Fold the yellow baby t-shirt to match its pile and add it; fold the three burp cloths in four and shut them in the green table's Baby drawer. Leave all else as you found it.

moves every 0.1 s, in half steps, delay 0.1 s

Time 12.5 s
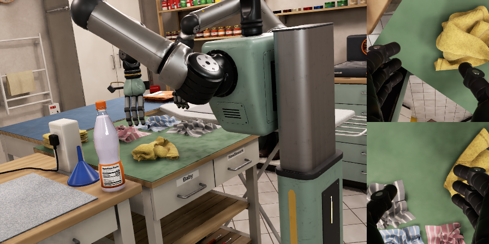C514 R498578637500600500428500431074t500449645i523540646m500540646r477540646e567483661 L450577595500600500504500600078t500551645i523456647m500456647r477456647e440485524

R482520489500518500500t500510500i500495500m500495500r500495500 L472498517500468500500t500488499i500508499m500508499r500508499
R481520488502518501500t500510500i500495500m500495500r500495500 L474500517500468500500t500500499i500501500m500501500r500501500
R482522489502518501500t500511500i500496500m500496500r500496500 L477500516499466502500t500497500
R481522486500516500500t500512500 L477500516499466502500t500499500
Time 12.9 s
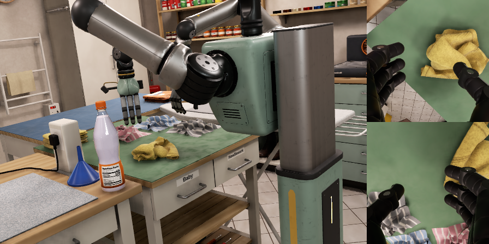C514 R494583635501600500417501444052t500460645i523530647m500530647r477530647e559486661 L443577600501600500476500597065t500544645i523461647m500461647r477461647e439487528

R479522486499516502500t500504500 L476500518500468500500
R479522486499518502500t500513497i500492498m500492498r500492498 L474502517500468500500
R479524486500518500500t500502500i500500501m500500501r500500501 L476504518502468501500
R477524485500516500500t500502500i500499500m500499500r500499500 L476504518501468502500e504508522
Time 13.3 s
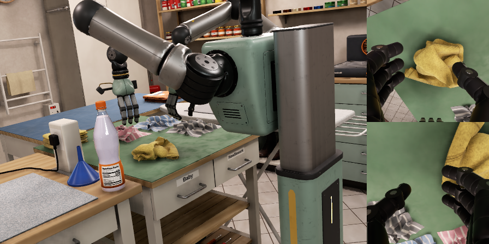C514 R490588633500600500411500454040t500468645i523526646m500526646r477526646e554489661 L438578603501600499455501589066t500543645i523459647m500459647r477459647e439489531

R476524483499516502500t500499501i500503501m500503501r500503501 L476506518499468502500e509500526
R476524483499518502500i500502500m500502500r500502500 L478506519500468500500e511498526
R476526483500518500500e464528496 L477506521500466500500e509506528
R476526483500516500500 L475508520502466501500e503514526
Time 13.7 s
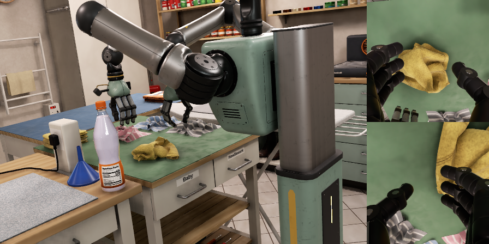C514 R483594629500600500405500468038t500471645i523526647m500526647r477526647e545495659 L432579608500600500432501573066t500543645i523459647m500459647r477459647e441490537

R476524483500516500500 L478510519500470500500
R478520483499514502500 L483508516500474500500
R485516485499510502500 L488506511499480502500
R490510491502508501500 L493502508501486502500
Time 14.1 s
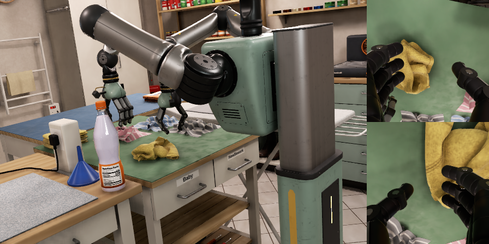C514 R478599625500600499402500478038t500471645i523527647m500527647r477527647e539499657 L427582612501600499418501557066t500543645i523459647m500459647r477459647e441493541

L497500503
R501500498 L500500500
R502500499 L502500499500500500500
hold
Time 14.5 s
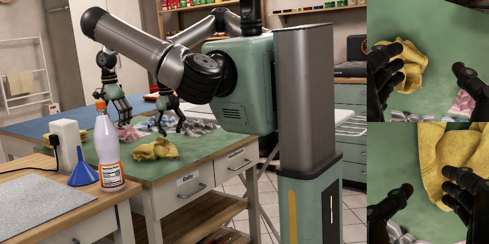C514 R477600624500600500402501481038t500471645i523527647m500527647r477527647e538499656 L426582613500600500415500553066t500543645i523459647m500459647r477459647e441493541

hold
hold
R502498501 L502496499
hold
hold
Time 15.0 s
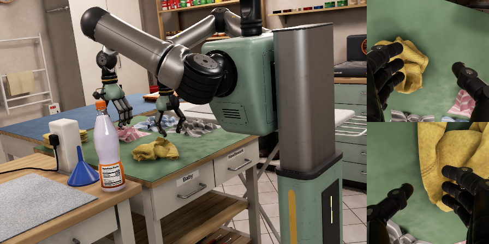C514 R477601625500600500402500481038t500471645i523527647m500527647r477527647e538499657 L426582613500600500415500553066t500543645i523459647m500459647r477459647e441493541

hold
R504508499
R506518500
R508528500498500501500
R508532500
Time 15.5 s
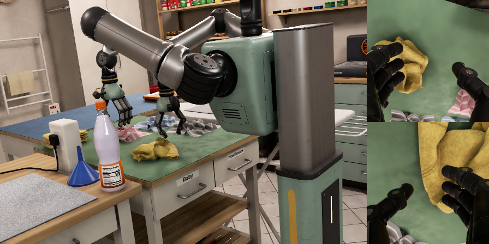C514 R477603625500600500402500481038t500471645i523527647m500527647r477527647e538502658 L426582613500600500415500553066t500543645i523459647m500459647r477459647e441493541

R508536500
R504536499
R502534499 L503498497
R502530499
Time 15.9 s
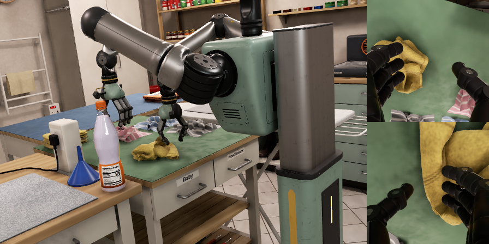C514 R478610625500600499402500481039t500471645i523527647m500527647r477527647e537506659 L426582613500600500415500553066t500543645i523459647m500459647r477459647e441493541

R502522499e490510497
R502516499
hold
hold
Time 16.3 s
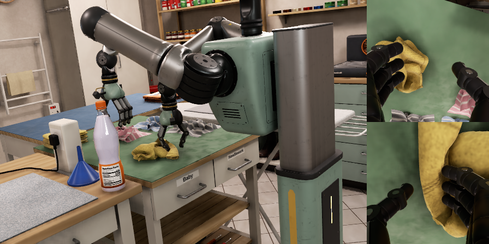C514 R479616625500600499402500481039t500471645i523527647m500527647r477527647e535508659 L426582613500600500415500553066t500543645i523459647m500459647r477459647e441493541

hold
hold
R502500499
R502502499
R502504499
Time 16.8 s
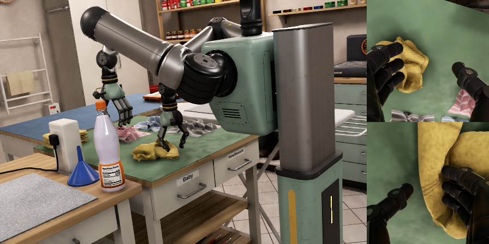C514 R479617625500600499402500481039t500471645i523527647m500527647r477527647e535509659 L426582613500600500415500553066t500543645i523459647m500459647r477459647e441493541

R500504500
R500504500
R502504499
R502504499
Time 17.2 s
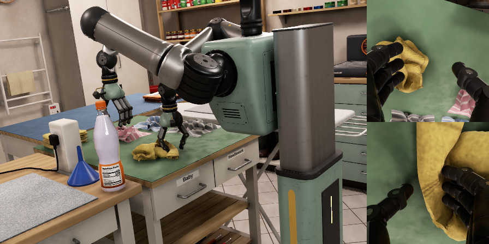C514 R478618625500600499402500481038t500471645i523527647m500527647r477527647e535509659 L426582613500600500415500553066t500543645i523459647m500459647r477459647e441493541

R502504499
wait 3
Rt500503500i500497500m500497500r500497500
Rt500505500i500496500m500496500r500496500
Ri500496500m500496500r500496500
Rt500505500i500496500m500496500r500496500
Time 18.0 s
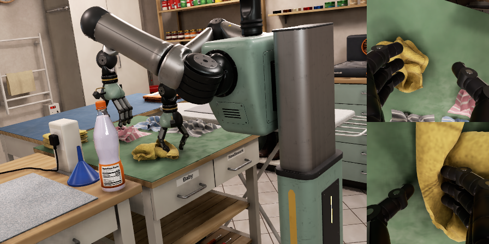C514 R478618625499600499402499481035t500473645i523525646m500525646r477525646e535510659 L426582613500600500415500553066t500543645i523459647m500459647r477459647e441493541

Rt500505500i500496500m500496500r500496500
Ri500496500m500496500r500496500
Rt500505500i500496500m500496500r500496500
Rt500504500i500496500m500496500r500496500
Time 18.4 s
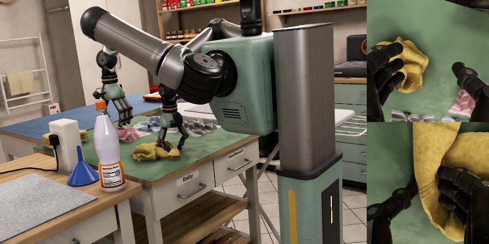C514 R478618625499600499402499481024t500478645i523520646m500520646r477520646e535510659 L426582613500600500415500553066t500543645i523459647m500459647r477459647e441493541

R504504499t500504500i500496500m500496500r500496500
Rt500504500i500496500m500496500r500496500
Rt500504500i500496500m500496500r500496500
Rt500504501i500496501m500496501r500496501
Rt500504501i500496501r500496501
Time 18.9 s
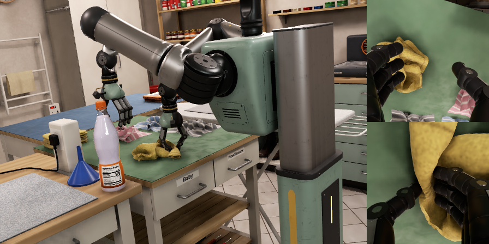C514 R478618625499600499402499481013t500484645i523514646m500514646r477515646e535510659 L426582613500600500415500553066t500543645i523459647m500459647r477459647e441493541

Rt500505500i500496500m500496500r500496500
Rt500506500i500495500m500495500r500495500
Rt500506499i500495500m500495500r500495500
Rt500506499i500495500m500495500r500495500
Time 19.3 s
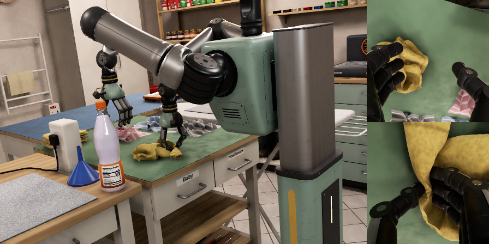C514 R478618625499600499402499481004t500489645i523510647m500510647r477510647e535510659 L426582613500600500415500553066t500543645i523459647m500459647r477459647e441493541

Rt500506500i500495500m500495500r500495500
Rt500506500i500495500m500494500r500495500
Rt500501499i500495500m500499499r500495500
R504504499i500494500r500494500
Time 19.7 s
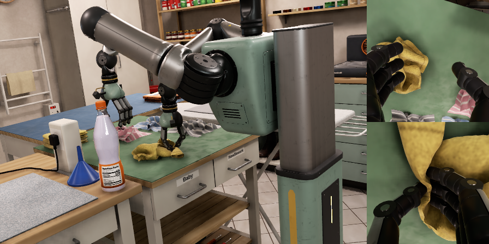C514 R478618625499600499402499481002t500490647i523506647m500510648r477506647e535509659 L426582613500600500415500553066t500543645i523459647m500459647r477459647e441493541

Rr500494500
Rt500516493i500494497m500491497r500494497
Rt500528485i500489493m500485494r500489493
Rt500535477i500485490m500480491r500485490
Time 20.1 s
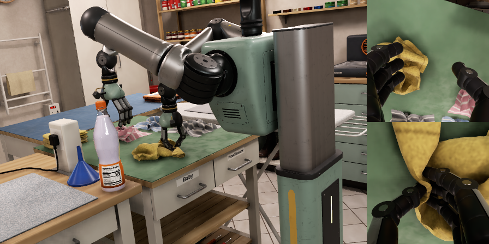C514 R478618625499600499402499481001t500491645i523501646m500510647r477502646e535510659 L426582613500600500415500553066t500543645i523459647m500459647r477459647e441493541

R504502499t500533478i500488492r500487492
Rt500531479i500493496
Rm500476490r500496498
hold
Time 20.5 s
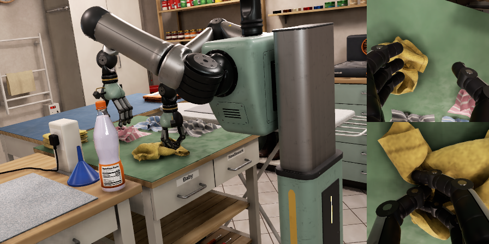C514 R479618625499600499402499481000t500497644i523489638m500515648r477490639e535510659 L426582613500600500415500553066t500543645i523459647m500459647r477459647e441493541

Ri500500501
R502504499
Rt500526481
hold
Ri500499499
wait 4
R501502498
hold
hold
R502504499
hold
hold
R502498499
R504490499501500498500
R508480500
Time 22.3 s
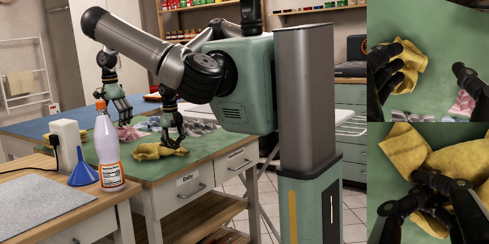C514 R479617625500600499402499481000t500501642i523489639m500517649r477490639e535509659 L426582613500600500415500553066t500543645i523459647m500459647r477459647e441493541

R511474499t500521484m500471488
R513472499502496501500t500518487
R516472503502492501500m500469487
R518474503501490498500
